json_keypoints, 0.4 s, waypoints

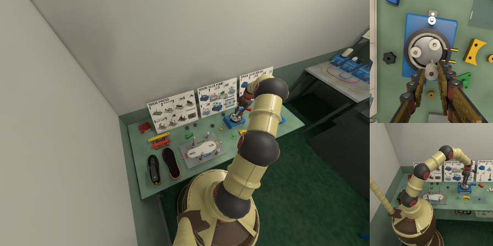R 617 -396 162, -1 1 -100, -92 -40 1, 22. Base. Camera 50 171 1014, 54 -10 -84, -18 -98 0
{"arm": {"points": [618.1, -396.8, 281.7, 636.4, -387.9, 161.6, 597.7, -404.5, 161.8]}, "base": [0.0, 0.0, 0.000]}

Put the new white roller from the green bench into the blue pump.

{"arm": {"points": [616.3, -395.8, 264.1, 632.8, -389.2, 144.0, 599.2, -403.6, 144.1]}, "base": [0.2, -0.1, 0.000]}
